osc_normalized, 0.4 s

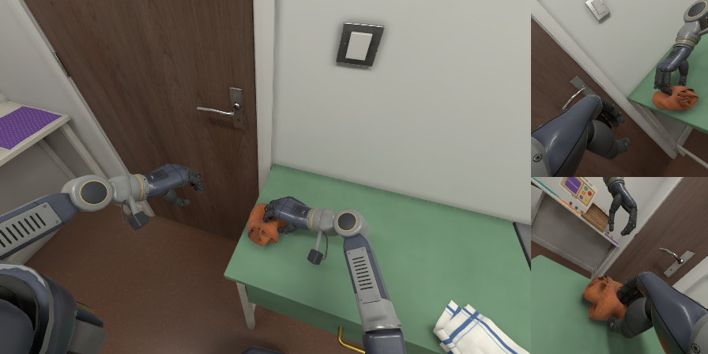R 483 63 829, 15 41 -90, 32 84 44, 33, tips 15 21 124, 21 70 126, 4 67 125, -12 68 122, -28 90 109. L 458 282 943, 28 -19 -94, -79 51 -34, 28, tips 15 -25 125, 21 -68 125, 4 -68 125, -13 -69 121, -28 -71 109. Base. Camera 110 17 1455, 65 13 -75, 19 -98 0

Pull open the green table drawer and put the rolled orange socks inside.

[0.006, 0.021, 0.000, 0.000, 0.000, 0.000, 0.80, 0.000, 0.025, 0.001, 0.000, -0.036, -0.005, 0.000, -0.036, 0.001, 0.000, -0.039, -0.002, 0.000, 0.000, 0.000, 0.000, 0.000, 0.000, 0.000, 0.000, 0.000, 0.41, 0.000, 0.000, 0.000, 0.000, 0.000, 0.000, 0.000, 0.000, 0.000, 0.000, 0.000, 0.000, 0.000, 0.000, 0.000, 0.000, 0.000, 0.000]
